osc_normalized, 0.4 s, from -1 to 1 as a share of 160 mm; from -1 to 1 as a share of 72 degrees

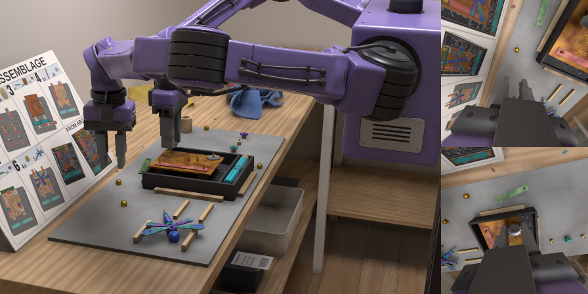R 523 9 83, 0 0 -100, 2 -100 0, 30. L 586 173 88, -1 0 -100, -97 -22 1, 25. Base. Camera 11 1278 597, 28 -89 -36, -95 -30 1

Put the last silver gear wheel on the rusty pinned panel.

[0.006, -0.004, -0.001, 0.000, 0.000, 0.000, 0.45, 0.000, 0.000, 0.000, 0.000, 0.000, 0.000, 0.47, 0.000, 0.000, 0.000]
